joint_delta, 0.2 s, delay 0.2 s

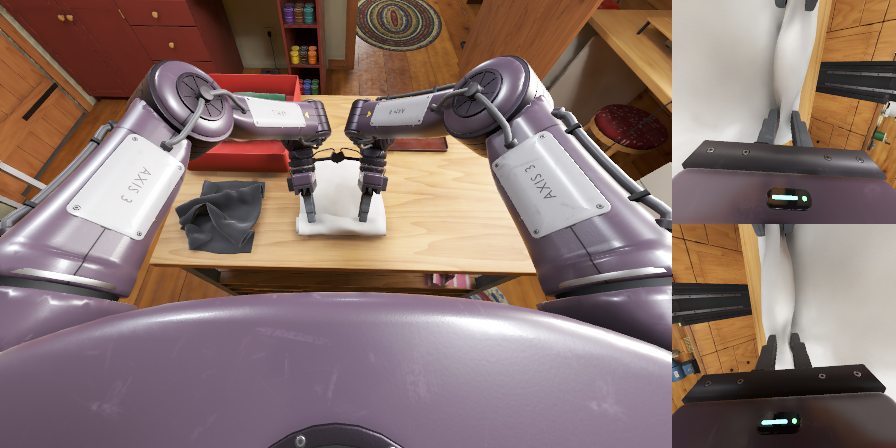R joints 91 -4 -145 52 -68 76 51, 421 -73 33, -70 15 -70, 71 0 -71, 20. L joints 91 -5 -145 51 -69 76 50, 421 65 32, -70 -14 -70, -71 0 70, 20. Torso joints 709. Base. Head 0 63. Camera 99 0 603, 46 0 -89, 0 -100 0

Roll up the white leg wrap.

R507515529511494458504500 L506512524506497465502500 B500500500 E500500
